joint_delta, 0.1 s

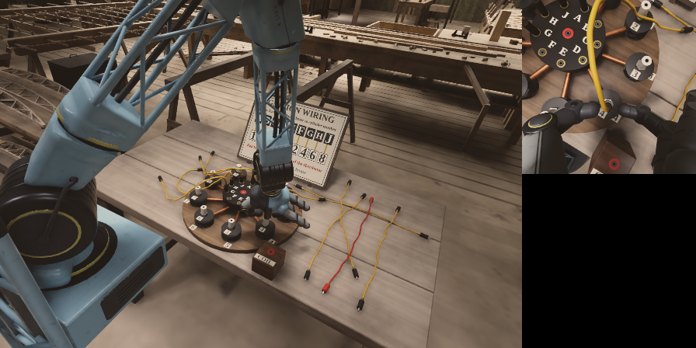R joints 38 37 11 134 109 14 -73, 559 -166 959, 37 17 -91, 42 -91 0, 28, tips 0 -27 157, 30 125 157, 0 25 160, -30 124 157. Torso joints 643. Base. Camera -123 -454 1621, 75 35 -56, 46 -88 6

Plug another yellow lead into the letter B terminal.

R522502538492440450561499t500500500i500500500m500500500r500500500 B500500500
